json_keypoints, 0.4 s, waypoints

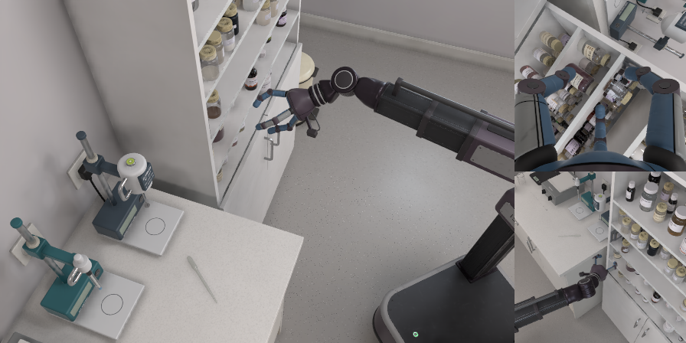R 590 -592 1115, 84 -26 -47, 43 -21 88, 81, tips 0 -48 147, 42 24 147, -42 24 147. Camera 966 213 2139, -23 -52 -82, -91 42 -1
{"arm": {"points": [489.1, -560.8, 1171.4, 568.5, -581.8, 1070.4, 611.6, -603.0, 1158.8], "thumb": [0.0, -48.4, 146.8], "index": [41.8, 24.1, 146.8], "middle": [-41.9, 24.1, 146.8]}}

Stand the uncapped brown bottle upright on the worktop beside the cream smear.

{"arm": {"points": [411.8, -650.7, 1195.9, 508.5, -688.2, 1117.2, 510.6, -734.8, 1206.9], "thumb": [0.0, -48.2, 146.8], "index": [41.7, 24.6, 146.8], "middle": [-41.8, 24.6, 146.8]}}
